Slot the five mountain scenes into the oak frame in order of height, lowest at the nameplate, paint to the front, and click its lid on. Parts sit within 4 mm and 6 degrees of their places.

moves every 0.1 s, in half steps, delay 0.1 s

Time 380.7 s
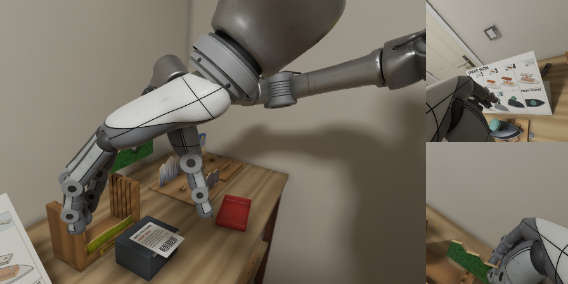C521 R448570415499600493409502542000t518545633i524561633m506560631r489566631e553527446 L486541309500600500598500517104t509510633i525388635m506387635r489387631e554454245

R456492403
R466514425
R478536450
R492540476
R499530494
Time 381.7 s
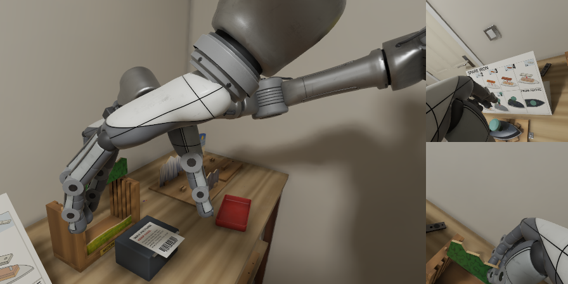C521 R437576393499600493409502542000t518545633i524561633m506560631r489566631e542530426 L486541309500600500598500517104t509510633i525388635m506387635r489387631e554454245

R504500499498498500500
R504502501
R504504499500498502500
R504508499497498504500
R502508498497496504500
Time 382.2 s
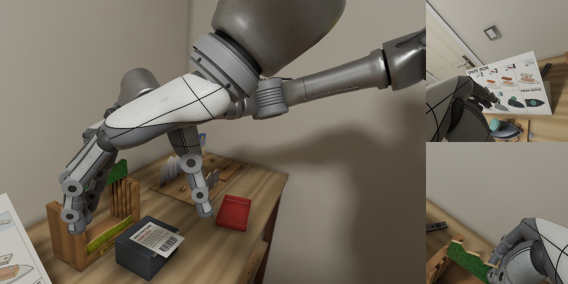C521 R437577393499600492409502541000t518545633i524561633m506560631r489566631e542531426 L486541309500600500598500517104t509510633i525388635m506387635r489387631e554454246

R504508499
R504510499
R505510497
R502508498
R502508498
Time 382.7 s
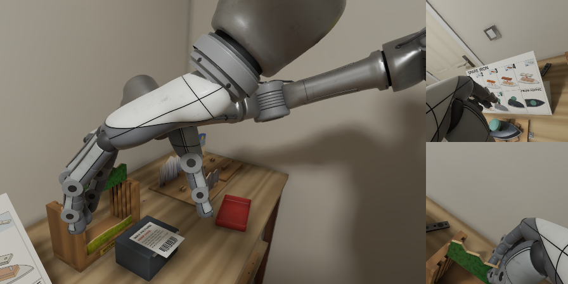C521 R437581393498600491408501539000t518545633i524561633m506560631r489566631e544533427 L486541309500600500598500517104t509510633i525388635m506387635r489387631e554454245

R504508499
R504508499
R502508498
R502506498
R504504499
